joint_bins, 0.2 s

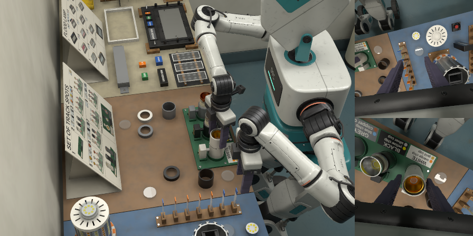R joints 105 2 -96 101 -76 82 -104, 331 68 105, 0 1 -100, -37 93 1, 64. L joints 146 78 -110 117 -63 115 -137, 311 370 267, 0 0 -100, 0 100 0, 55. Torso joints 278. Base. Camera 571 1162 1422, -6 -67 -74, -100 9 0

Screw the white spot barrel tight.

126 128 130 127 126 131 74 97 128 128 128 128 128 128 128 109 128 128 128 128
